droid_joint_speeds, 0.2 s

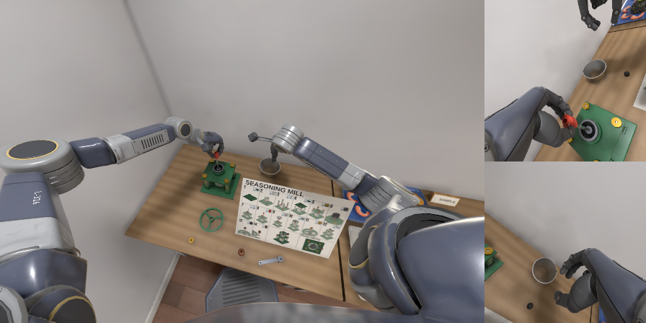R joints 51 58 -83 104 26 -88 66, 523 -220 292, 0 0 -100, 93 -36 0, 32, tips 15 23 124, 24 70 125, 6 70 126, -10 40 66, -21 39 60. L joints 21 85 -108 64 105 -36 -18, 604 24 259, -1 0 -100, -58 81 1, 15, tips 16 -30 125, 24 -60 126, 7 -61 125, -10 -43 56, -22 -42 51. Torso joints 823. Base. Camera 109 -13 817, 61 -10 -79, -17 -99 0

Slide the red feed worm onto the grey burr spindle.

[0.00, 0.00, 0.00, 0.00, 0.00, 0.00, 0.00, 0.67, 0.000, 0.000, 0.000, 0.000, 0.000, 0.000, 0.000, 0.000, 0.000, 0.000, 0.000, 0.000, 0.000, 0.000, 0.000, 0.01, 0.01, -0.01, 0.02, -0.01, 0.01, 0.01, 0.99, 0.000, 0.000, 0.000, 0.000, 0.000, 0.000, 0.000, 0.000, 0.000, 0.000, 0.000, 0.000, 0.000, 0.000, 0.000, 0.000, 0.000, 0.000, 0.00]
